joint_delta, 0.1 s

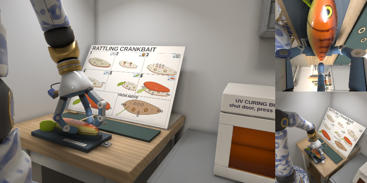R joints -11 9 -26 130 -19 53 69, 322 -148 37, -23 -27 -93, 34 -92 19, 53, tips 0 -35 136, 30 17 136, -30 17 136. Torso joints 449. Camera -202 -135 229, 95 -26 -18, -26 -97 4

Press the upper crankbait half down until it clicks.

R499492500496499511499499t500501499i500500500m500500500
